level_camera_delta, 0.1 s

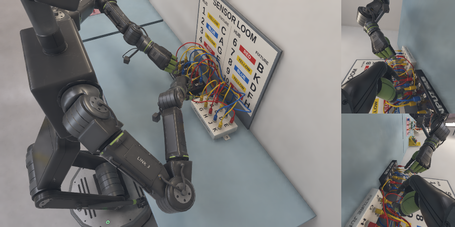R 81 774 696, 68 66 33, -42 -3 91, 12, tips 15 28 124, 15 66 125, 6 44 74, -10 40 66, -22 39 59. L 20 771 830, 70 68 21, -41 14 90, 12, tips 15 -27 124, 15 -66 125, 7 -43 72, -10 -41 64, -21 -39 58. Base. Camera 896, 0 79 61, 100 0 0

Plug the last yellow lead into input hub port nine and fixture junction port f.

R481475490500500500499t500500500i500500500m500500500r500500500l500500500 L480474495500500500501t500500500i500500500m499500501r500500501l500500501 B500500500
